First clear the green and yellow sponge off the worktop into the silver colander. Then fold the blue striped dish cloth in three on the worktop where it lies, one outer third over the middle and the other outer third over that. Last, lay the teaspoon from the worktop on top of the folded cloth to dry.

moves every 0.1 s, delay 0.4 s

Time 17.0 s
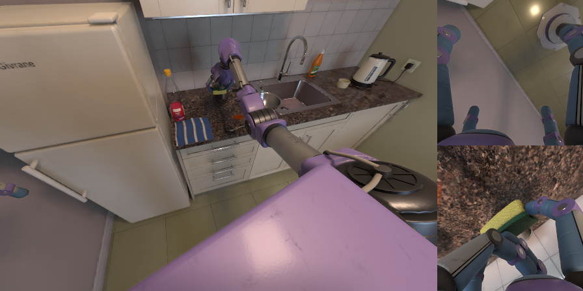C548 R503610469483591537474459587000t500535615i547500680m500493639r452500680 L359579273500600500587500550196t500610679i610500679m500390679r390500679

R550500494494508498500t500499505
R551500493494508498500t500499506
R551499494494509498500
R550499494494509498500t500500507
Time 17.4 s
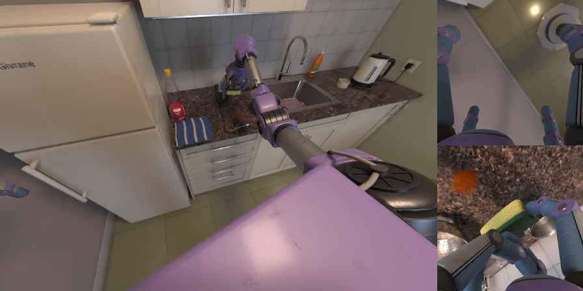C548 R525610466489594532484467593000t500535615i547500680m500493639r452500680 L359579273500600500587500550196t500610679i610500679m500390679r390500679

R550500494494508498500
R550500494495508498500
R547499494495508498500t500499505
R540499495495507499500t500499504
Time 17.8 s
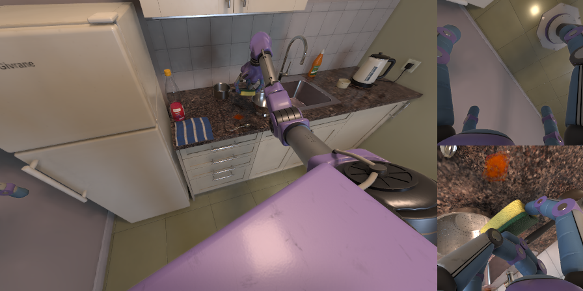C548 R547610463495597525496475597000t500535615i547500680m500493639r452500680 L359579273500600500587500550196t500610679i610500679m500390679r390500679

R530500496496505499500
R516500498t500499505
R505500499500501499500t500499506
hold
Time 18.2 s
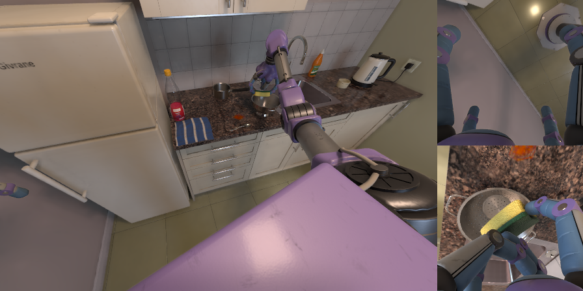C548 R566610461500598518506482598000t500535615i547500680m500494640r452500680 L359579273500600500587500550196t500610679i610500679m500390679r390500679

Rt500500507
hold
hold
R501508504499500500500t500499505
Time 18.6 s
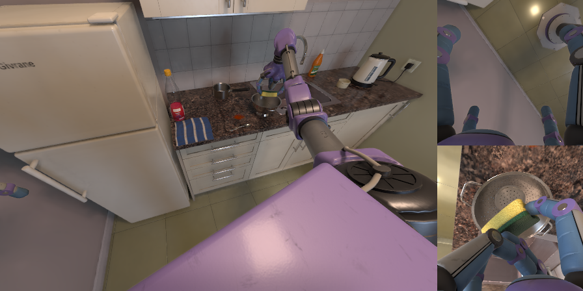C548 R577610459502599514512486598000t500535615i547500680m500493639r452500680 L359579273500600500587500550196t500610679i610500679m500390679r390500679

R501518508t500499504
R501525509498500500500
R502527509498500500500t500499505
R502526507499500500500t500499506
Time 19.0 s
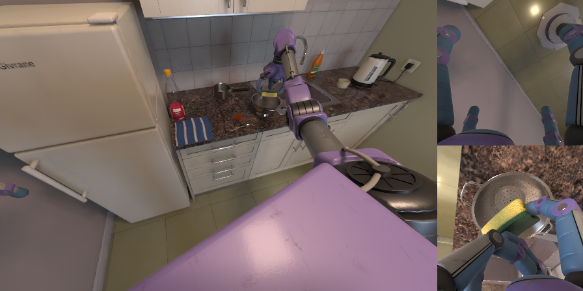C548 R577610459502599514512486598000t500535615i547500680m500494640r452500680 L359579273500600500587500550196t500610679i610500679m500390679r390500679

R501523505t500500507
R501521504
R501521502
R500519501
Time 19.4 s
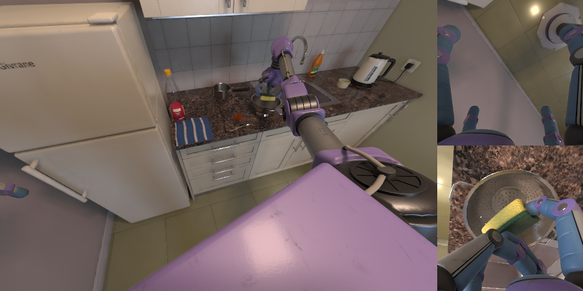C548 R577619462501599510512490599000t500535615i547500680m500493639r452500680 L359579273500600500587500550196t500610679i610500679m500390679r390500679

R500516501t500499505
R500509501t500499504
hold
Rt500499505
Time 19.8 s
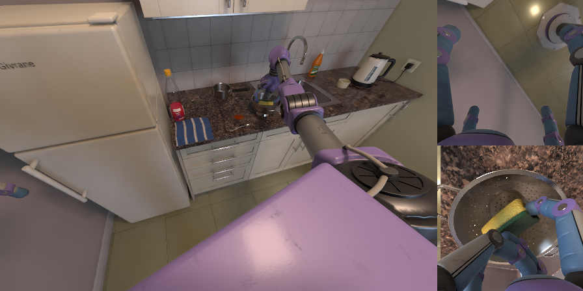C548 R578629464501599510512490599000t500535615i547500680m500493639r452500680 L359579273500600500587500550196t500610679i610500679m500390679r390500679

Rt500499506
Rt500500507
Ri507500499r493500499
hold
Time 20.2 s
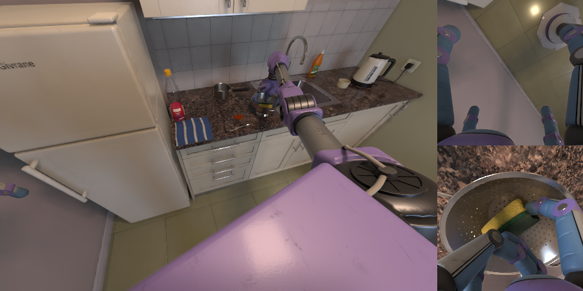C548 R578633464502599510512489599000t500535615i547500680m500493639r452500680 L359579273500600500587500550196t500610679i610500679m500390679r390500679

Ri508500499r493500499
Rt500499504i507500499r494500499
hold
Ri509500499r493500499
Rt500499505i511500500r490500499
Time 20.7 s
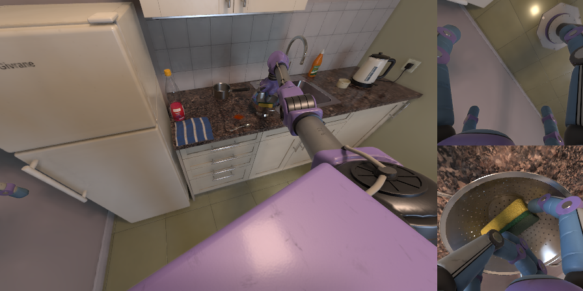C548 R578633464502599511512489599000t500535615i554500679m500494640r445500680 L359579273500600500587500550196t500610679i610500679m500390679r390500679

Rt500499506i513500501r489500500
Ri515500501r486500501
Rt500500507
Ri515501501r485500501
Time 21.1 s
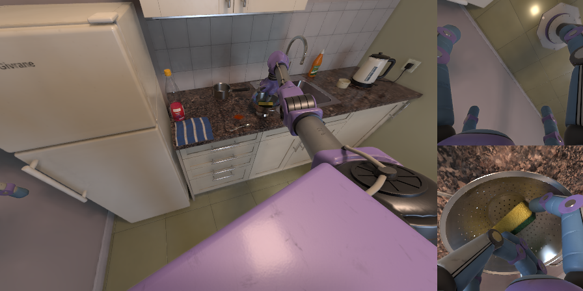C548 R578633464502599511512489599000t500535615i555500678m500493639r445500678 L359579273500600500587500550196t500610679i610500679m500390679r390500679

hold
hold
R500492500
R499482500
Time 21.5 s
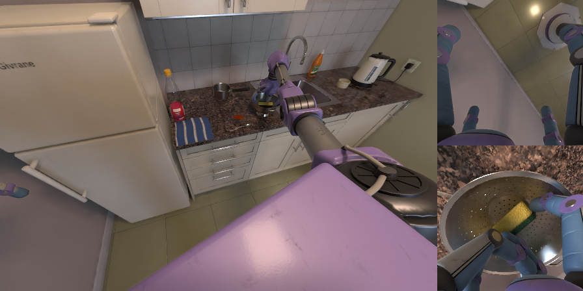C548 R578633464501599511512489599000t500535615i556500679m500493639r445500678 L359579273500600500587500550196t500610679i610500679m500390679r390500679

R497470498
R494464496t500499506i497499499r500500501
R488466494499495500500r506500500
R482473491499490499500t500499507
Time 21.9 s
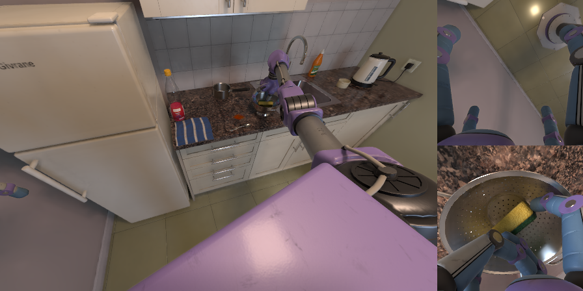C548 R578631464502599511512489599000t500535615i560501679m500493639r442500679 L359579273500600500587500550196t500610679i610500679m500390679r390500679

R482484491499490499500i497500500
R490494495499494500500
hold
hold
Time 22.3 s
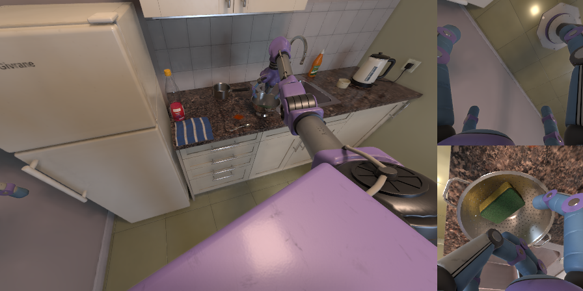C548 R574617462501599511507489599000t500535615i561500679m500493639r438500679 L359579273500600500587500550196t500610679i610500679m500390679r390500679

R500500500500500500500t500498507i502500501m500495494r499500500
Rt500483533i514500502m500508515r487500502
Rt500437565i544500501m500543539r460500502
Rt500388569i564500490m500592542r428500486
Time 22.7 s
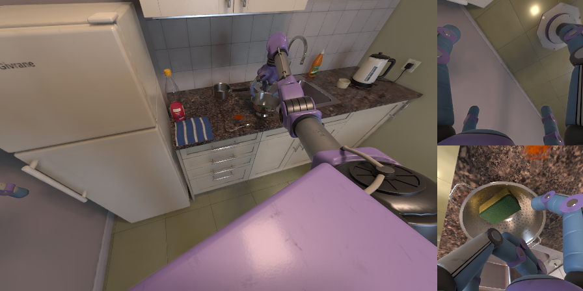C548 R570614460501599510500490599000t500536614i559500679m500493638r440500679 L359579273500600500587500550196t500610679i610500679m500390679r390500679

Rt500375541i559500483m500597520r434500478
Rt500417503i542500479m500564501r459500479
Rt500461492i521500486m500535493r483500488
Ri511500491r493500494
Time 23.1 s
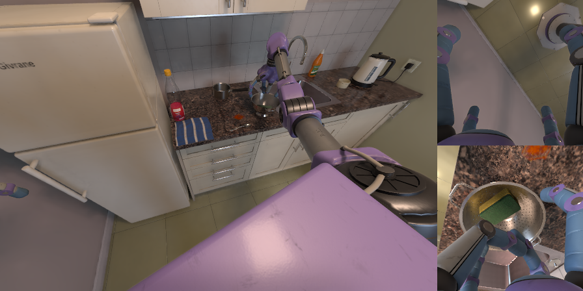C548 R570614461501599510500490599000t500505659i590500682m500522672r411500682 L359579273500600500587500550196t500610679i610500679m500390679r390500679

hold
hold
Rr499500499
Rt500503500m500498499
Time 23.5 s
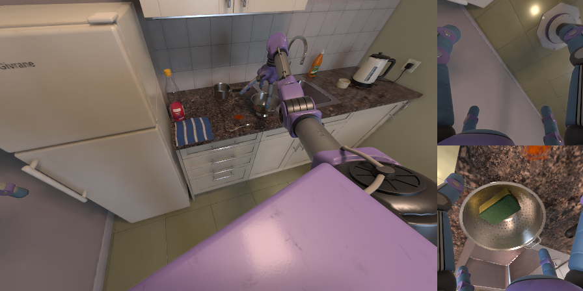C548 R570614461501599510500490599193t500393680i642500661m500605681r356500659 L359579273500600500587500550196t500610679i610500679m500390679r390500679

R500500500500497500500t500514500m500488500
R500500500500494499500
R500500500500489499500t500509500m500489500
R499500500500485499500t500505500m500490500
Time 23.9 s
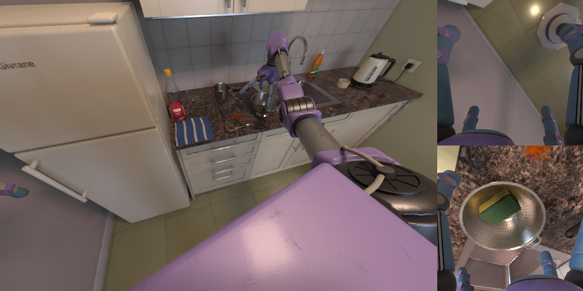C548 R570614461501599510500490599195t500390679i646500658m500609679r355500658 L359579273500600500587500550196t500610679i610500679m500390679r390500679

R493500497501483498500t500504500m500490500
R483500492502482498500t500505500m500490500
R471501487502482498500t500507500m500490500
R463501484502482498500t500508500m500489500
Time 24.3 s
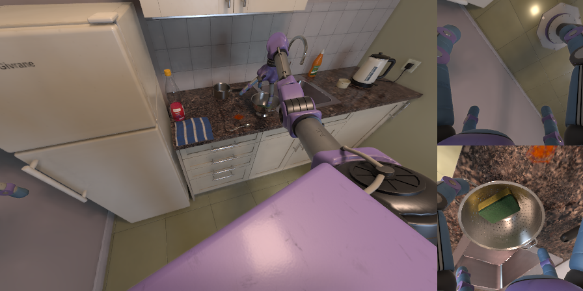C548 R570614461501599511487490599171t500405679i646500658m500595679r355500659 L359579273500600500587500550196t500610679i610500679m500390679r390500679

R461501483502482498500t500508500m500489500
R465500484501482498500t500507500m500489500
R467500485501482498500t500507500m500489500
R467500486501481498500t500508500m500489500
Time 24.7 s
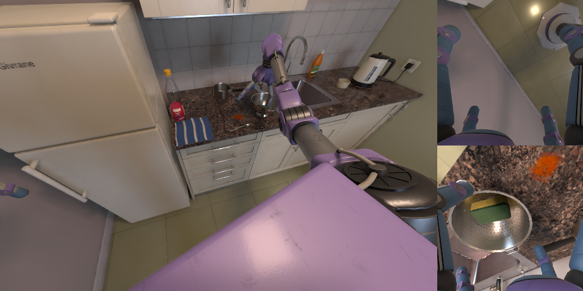C548 R561614457501599514461487591150t500413679i646500658m500582679r356500659 L359579273500600500587500550196t500610679i610500679m500390679r390500679

R467501486501481498500t500508500m500488500
R468501486501482498500t500508500m500488500
R468500486502482498500t500511500m500487500
R467500486502481498500t500512500m500487500
